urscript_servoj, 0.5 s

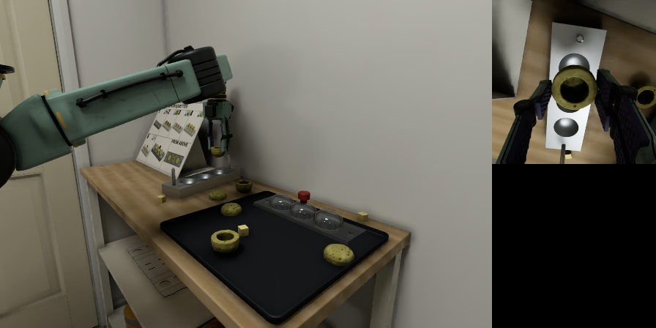R joints 4 108 -94 61 -72 96 37, 794 290 126, 0 0 -100, 35 -94 0, 51. Torso joints 619. Base. Camera 298 -487 281, 60 76 -23, 78 -62 0
servoj([0.0778, 1.8857, -1.6320, 1.0673, -1.2646, 1.6672, 0.6420])
rq_move(147)
set_torso([0.619])
set_base([0.000, 0.000, 0.0000])

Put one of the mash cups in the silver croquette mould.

servoj([0.0971, 1.8385, -1.6569, 1.1266, -1.2921, 1.6073, 0.6704])
rq_move(148)
